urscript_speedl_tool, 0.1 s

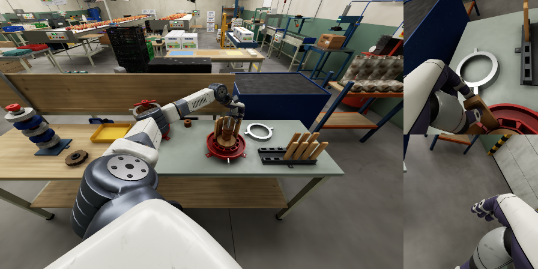R 612 100 -122, 0 100 0, 76 0 65, 96, tips 15 -12 123, 21 106 124, 4 106 125, -13 107 122, -28 104 102. L 203 469 623, 19 97 -18, -84 7 -54, 1, tips 16 -34 124, 17 -55 126, 7 -45 63, -10 -43 56, -22 -42 51. Head 50 43. Camera 648, 0 68 74, 100 0 0

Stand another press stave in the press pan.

speedl(in_tool([0.000, 0.000, 0.000, 0.00, 0.00, 0.00]), a=5) # right
rq_move(0) # right
set_thumb([0.000, 0.000, 0.000]) # right
set_index([0.000, 0.000, 0.000]) # right
set_middle([0.000, 0.000, 0.000]) # right
set_ring([0.000, 0.000, 0.000]) # right
set_little([0.000, 0.000, 0.000]) # right
speedl(in_tool([-0.006, 0.011, 0.020, 0.00, 0.00, 0.00]), a=5) # left
rq_move(255) # left
set_thumb([0.000, 0.000, 0.000]) # left
set_index([0.000, 0.000, 0.000]) # left
set_middle([0.000, 0.000, 0.000]) # left
set_ring([0.000, 0.000, 0.000]) # left
set_little([0.000, 0.000, 0.000]) # left
set_head([0.00, 0.00])
